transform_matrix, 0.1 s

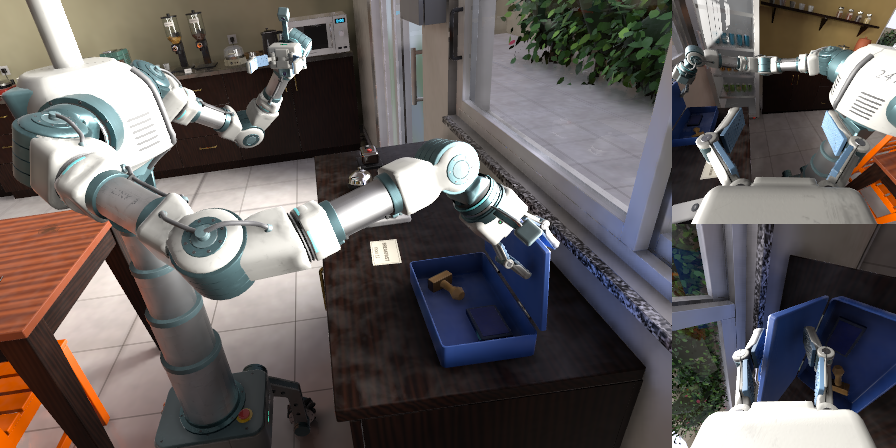R 731 -377 176, 64 -1 -77, -75 -23 -62, 50. L 351 133 412, -29 -96 -7, -96 28 9, 96. Camera 425 -900 582, 2 87 -50, 99 -9 -12
right matrix: 0.170 -0.750 0.639 0.731 -0.974 -0.226 -0.007 -0.377 0.150 -0.621 -0.769 0.176; gripper: 0.050
left matrix: 0.069 -0.956 -0.285 0.351 -0.091 0.278 -0.956 0.133 0.993 0.092 -0.068 0.412; gripper: 0.096

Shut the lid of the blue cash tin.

right matrix: 0.105 -0.738 0.667 0.705 -0.990 -0.143 -0.002 -0.379 0.097 -0.660 -0.745 0.182; gripper: 0.041
left matrix: 0.069 -0.956 -0.285 0.353 -0.093 0.278 -0.956 0.131 0.993 0.093 -0.069 0.412
